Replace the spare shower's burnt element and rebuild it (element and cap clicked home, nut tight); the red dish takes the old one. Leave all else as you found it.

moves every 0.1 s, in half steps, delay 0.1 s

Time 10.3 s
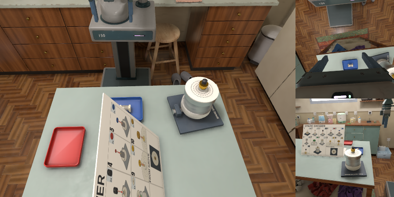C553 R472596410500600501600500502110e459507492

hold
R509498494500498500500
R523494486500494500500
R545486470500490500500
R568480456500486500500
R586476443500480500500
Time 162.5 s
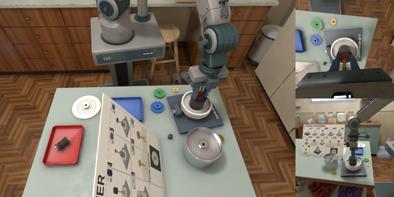C553 R548635357500600500598500522029e520530427

hold
hold
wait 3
R500482500e499496509
R500462500e491488514
R500438500e482480517
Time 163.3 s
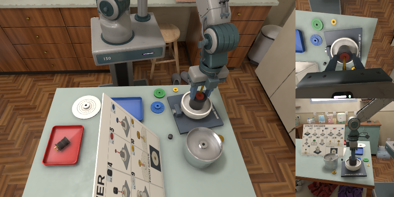C553 R549633357500600500598500522047e520529428

R498424499e477476518
R497416501e474476519
R497418501500500500494e475476517
R486434503e474478514
R472454503e471480512
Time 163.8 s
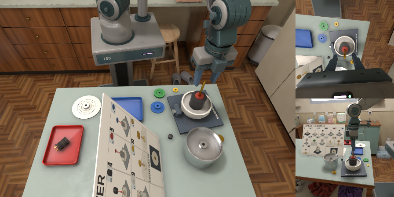C553 R548615357500600500597500522041e514524432

R445484508e465478511
R423506510e460476510
R407520512e457474508
R404528513e456478505
R407540512e464484501
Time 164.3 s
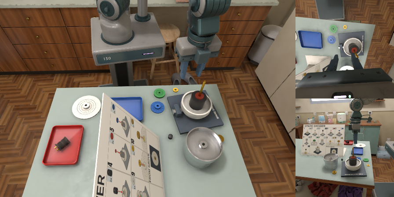C553 R534612359500600500597500522041e505518435

R415554510e478492493
R435572509e497504482
R455588507e514516471
R476598504e530526460
R488600500e537532453
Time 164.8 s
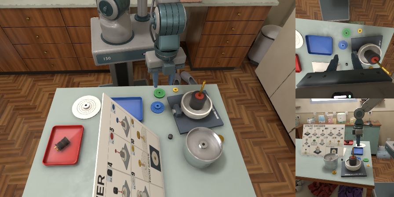C553 R515627361500600500597500522041e501517432

R497594498e537536453
R500586500e531536455
R500564500e522528465
R500542500e515520476
R500520500
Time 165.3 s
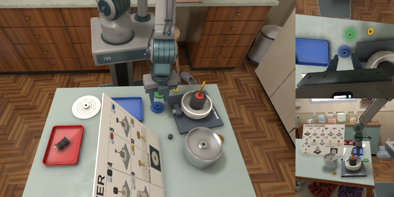C553 R513650361500600500598500522041e509526421

R500508500
hold
R500500500
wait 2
R498510499
R498522499
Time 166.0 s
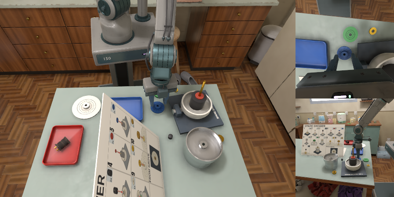C553 R513653361500600500597500522041e510527419

R498526499
R498520499
R500514500
R500508500
R500504500
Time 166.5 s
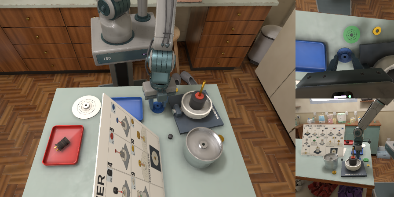C553 R513658361500600500597500522041e512530416

hold
hold
R500500500500500500478
hold
hold
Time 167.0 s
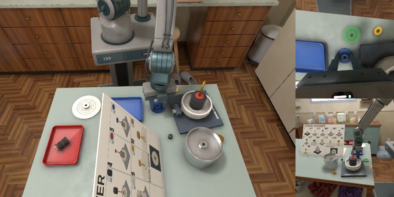C553 R513658361500600500597500522023e512530416

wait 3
R500484500
R500464500
R500438500
R499422502
R499406502
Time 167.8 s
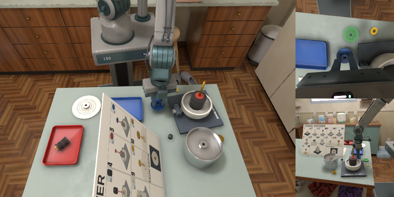C553 R513652361500600500597500522023e510526420

R500398500
R506396499e466466550
R517400499e472472544
R537408497e483482534
R556418493e495492523
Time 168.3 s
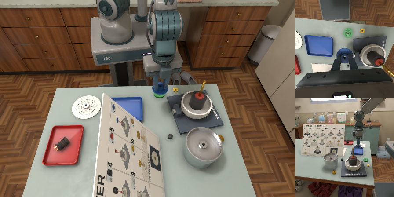C553 R514626361500600500597500522023e501517432

R576436489e514504511
R590452488e532514501
R597466488e544522495
R597474488
R583482489
